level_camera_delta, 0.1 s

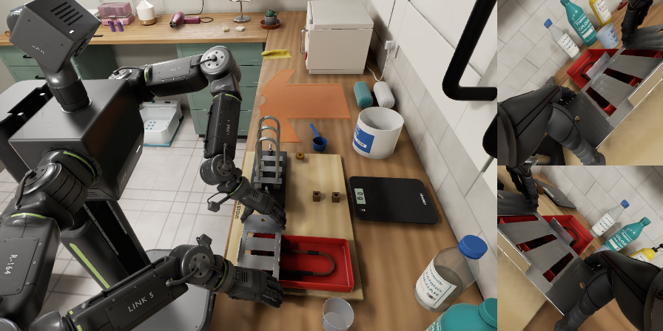R -21 660 289, 10 99 0, 99 -10 2, 81, tips 13 -17 100, 17 94 101, 3 89 105, -11 88 102, -24 85 87. L 2 661 476, 10 100 -3, -96 10 27, 81, tips 14 16 100, 17 -95 101, 3 -89 105, -11 -89 101, -24 -85 87. Base. Camera 1601, -4 68 73, 100 6 0

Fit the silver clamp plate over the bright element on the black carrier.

R501495500500500500500t498513504i500481505m500488501r500493501l500500500 L500495500500500500500t498486504i500518505m500512501r500507502l500499500 B500500500
